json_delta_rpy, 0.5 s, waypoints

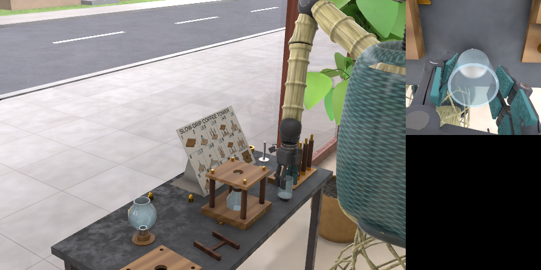R 459 -276 84, 0 0 -100, -33 -94 0, 55. Base. Camera -118 1305 919, 49 -79 -36, -85 -53 1

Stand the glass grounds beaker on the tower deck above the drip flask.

{"arm": {"position": {"x": 10.8, "y": 41.6, "z": 192.2}, "rotation": {"roll": 0.0, "pitch": 0.0, "yaw": 0.1}, "grip": 0.42}}
